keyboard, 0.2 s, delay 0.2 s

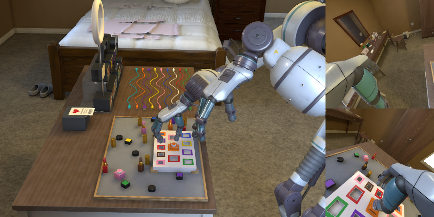R 38 866 1409, 0 100 1, -100 0 -8, 44, tips 21 26 153, 34 90 154, 9 90 154. L 155 531 937, 0 100 0, 74 0 67, 119, tips 22 14 152, 30 -130 154, 6 -130 154. Camera 962, 1 46 89, 100 -2 0

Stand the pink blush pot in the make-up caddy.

R> a33 r1 s28 q7 x1
